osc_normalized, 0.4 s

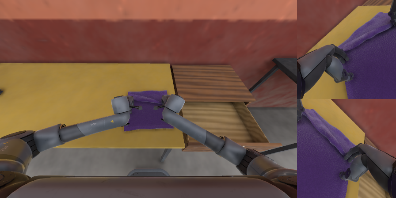R 520 -107 213, 0 -2 -100, 100 3 0, 45, tips 17 16 123, 26 77 125, 6 77 125, -15 77 121. L 512 114 216, -1 0 -100, -100 -4 1, 44, tips 17 -17 123, 26 -77 124, 6 -78 125, -15 -78 121. Base. Head 0 53. Camera 124 0 822, 61 0 -80, 0 -100 0

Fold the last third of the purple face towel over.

[0.024, -0.005, -0.003, 0.007, 0.010, 0.033, 0.08, 0.000, 0.000, 0.000, 0.000, 0.000, 0.000, 0.000, 0.000, 0.000, 0.000, 0.000, 0.000, -0.006, 0.001, 0.000, 0.007, -0.007, 0.000, 0.08, 0.000, 0.000, 0.000, 0.000, 0.000, 0.000, 0.000, 0.000, 0.000, 0.000, 0.000, 0.000, 0.000, 0.000, 0.000, 0.000, 0.000]
